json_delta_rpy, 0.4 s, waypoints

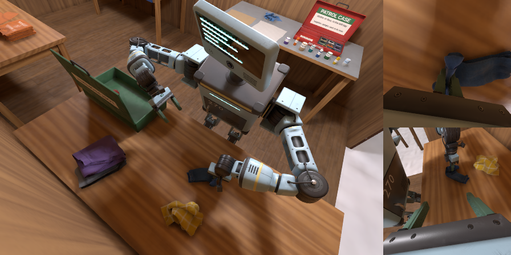R 326 -179 249, -1 77 -64, 100 -1 -3, 91. L 374 156 37, -12 -2 -99, 20 -98 -1, 9. Base. Camera 785 160 941, -53 -26 -81, -57 81 11

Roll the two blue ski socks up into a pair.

{"right": {"position": {"x": 0.0, "y": -0.3, "z": 0.2}}, "left": {"position": {"x": 3.6, "y": -11.8, "z": 1.9}, "rotation": {"roll": 12.3, "pitch": 2.0, "yaw": 4.9}, "grip": 0.04}, "base": {"forward": -0.1, "left": -0.1, "turn_left": 0.0}}
